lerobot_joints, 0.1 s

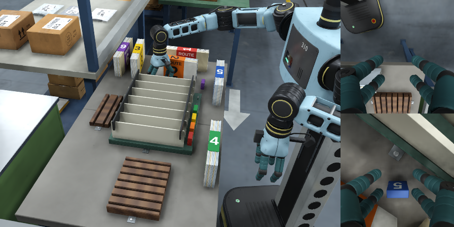R joints 65 50 -71 65 82 -83 -8, 543 -364 15, -4 9 -99, 93 36 0, 48, tips 19 -32 131, 19 32 131, -19 33 131, -19 -32 131. L joints 75 100 -66 138 -82 94 114, 309 342 182, 0 0 -100, 25 97 0, 43, tips 19 30 131, 19 -30 131, -19 -29 131, -19 30 132. Torso joints 735. Base. Camera 625 881 811, -8 -78 -62, -100 8 2
{"right_j1.pos": 64.6, "right_j2.pos": 49.9, "right_j3.pos": -71.4, "right_j4.pos": 65.2, "right_j5.pos": 81.6, "right_j6.pos": -83.1, "right_j7.pos": -8.1, "right_grip.pos": 43, "right_thumb_x.pos": 18.6, "right_thumb_y.pos": -32.4, "right_thumb_z.pos": 131.2, "right_index_x.pos": 18.6, "right_index_y.pos": 32.0, "right_index_z.pos": 131.0, "right_middle_x.pos": -18.6, "right_middle_y.pos": 32.5, "right_middle_z.pos": 131.0, "right_ring_x.pos": -18.6, "right_ring_y.pos": -32.4, "right_ring_z.pos": 131.2, "left_j1.pos": 75.4, "left_j2.pos": 99.8, "left_j3.pos": -66.5, "left_j4.pos": 137.8, "left_j5.pos": -81.6, "left_j6.pos": 94.2, "left_j7.pos": 114.2, "left_grip.pos": 39, "left_thumb_x.pos": 18.5, "left_thumb_y.pos": 29.5, "left_thumb_z.pos": 131.3, "left_index_x.pos": 18.6, "left_index_y.pos": -29.7, "left_index_z.pos": 130.9, "left_middle_x.pos": -18.6, "left_middle_y.pos": -29.4, "left_middle_z.pos": 131.3, "left_ring_x.pos": -18.6, "left_ring_y.pos": 29.9, "left_ring_z.pos": 131.5, "t1.pos": 735.4, "forward.pos": 0.0, "left.pos": 0.0, "turn_left.pos": 0.0}

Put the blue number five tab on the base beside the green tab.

{"right_j1.pos": 64.3, "right_j2.pos": 49.8, "right_j3.pos": -71.4, "right_j4.pos": 65.1, "right_j5.pos": 81.5, "right_j6.pos": -82.6, "right_j7.pos": -8.1, "right_grip.pos": 44, "right_thumb_x.pos": 18.6, "right_thumb_y.pos": -32.6, "right_thumb_z.pos": 131.2, "right_index_x.pos": 18.6, "right_index_y.pos": 32.3, "right_index_z.pos": 131.0, "right_middle_x.pos": -18.6, "right_middle_y.pos": 32.9, "right_middle_z.pos": 131.4, "right_ring_x.pos": -18.6, "right_ring_y.pos": -32.7, "right_ring_z.pos": 131.2, "left_j1.pos": 75.4, "left_j2.pos": 99.8, "left_j3.pos": -66.5, "left_j4.pos": 137.8, "left_j5.pos": -81.6, "left_j6.pos": 94.1, "left_j7.pos": 114.2, "left_grip.pos": 39, "left_thumb_x.pos": 18.5, "left_thumb_y.pos": 29.7, "left_thumb_z.pos": 131.3, "left_index_x.pos": 18.6, "left_index_y.pos": -30.3, "left_index_z.pos": 130.9, "left_middle_x.pos": -18.6, "left_middle_y.pos": -29.4, "left_middle_z.pos": 131.3, "left_ring_x.pos": -18.6, "left_ring_y.pos": 30.0, "left_ring_z.pos": 131.5, "t1.pos": 735.5, "forward.pos": 0.1, "left.pos": 0.0, "turn_left.pos": 0.0}
